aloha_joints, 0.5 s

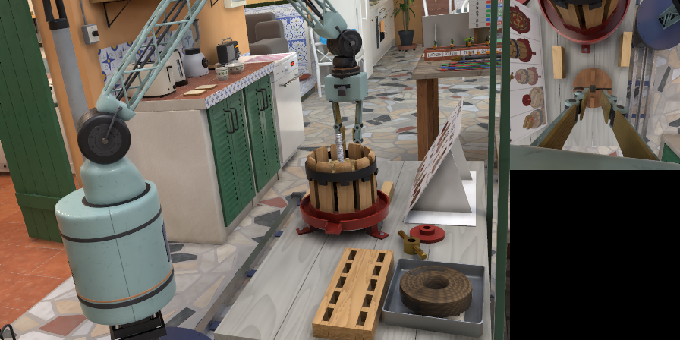R joints 0 39 103 -1 39 -43, 788 2 148, -3 -1 -100, -69 73 1, 32. Torso joints 42. Base. Camera 13 -1497 690, 27 91 -33, 94 -32 -13
[-0.005, 0.675, 1.804, -0.010, 0.688, -0.743, 0.18, 0.042, 0.000, 0.000, 0.000]

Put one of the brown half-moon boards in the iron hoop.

[-0.043, 0.765, 1.747, 0.000, 0.632, -0.826, 0.18, 0.042, 0.000, 0.000, 0.000]
